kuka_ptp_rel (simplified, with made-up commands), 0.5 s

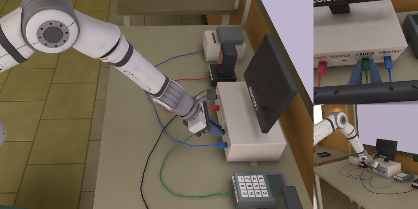R joints -28 64 81 -119 16 -46, 768 311 54, 70 10 -70, 15 -99 0, 15. Torso joints 478. Camera 657 -320 814, -9 68 -73, 99 13 0

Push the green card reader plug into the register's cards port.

PTP_REL {A1 0.17, A2 0.85, A3 -1.96, A4 3.58, A5 -0.64, A6 -3.84}
GRIP(0.0)
